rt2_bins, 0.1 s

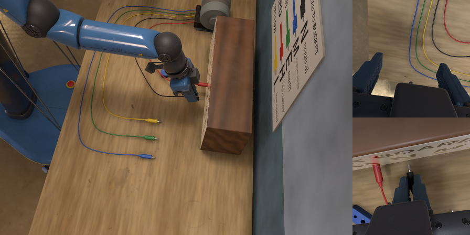R 685 -240 61, 37 -1 -93, -2 -100 1, 11. L 475 156 131, 0 0 -100, 0 -100 0, 94. Camera 651 -815 966, -1 48 -88, 99 11 5

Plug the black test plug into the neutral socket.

0 128 128 128 128 128 128 255 128 128 128 128 128 128 0
